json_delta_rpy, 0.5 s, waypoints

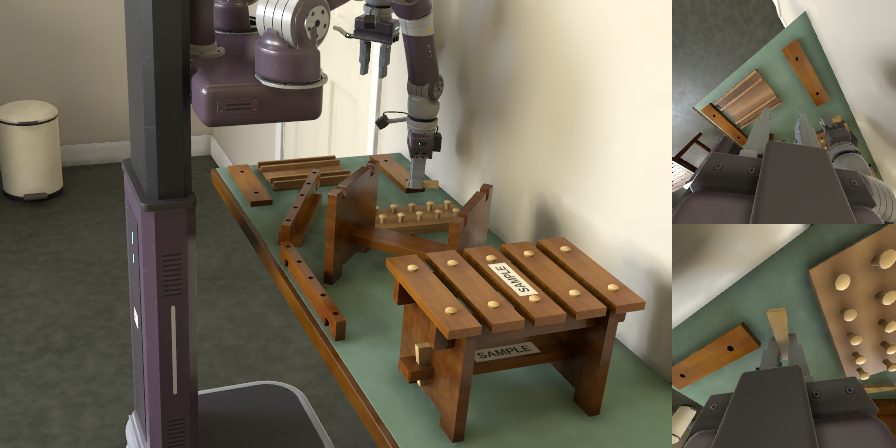R 439 28 51, 0 1 -100, -35 -94 0, 15. L 401 222 256, -1 0 -100, 70 -71 -1, 36. Base. Camera -455 -1730 842, 34 84 -42, 94 -35 5

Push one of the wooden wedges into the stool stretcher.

{"right": {"position": {"x": -11.5, "y": -5.2, "z": 29.7}, "rotation": {"roll": 6.0, "pitch": -3.0, "yaw": 12.7}, "grip": 0.00}, "left": {"position": {"x": -9.9, "y": -30.8, "z": 13.5}, "rotation": {"roll": -8.6, "pitch": -3.7, "yaw": -9.5}, "grip": 0.34}, "base": {"forward": 0.1, "left": 0.1, "turn_left": 0.0}}
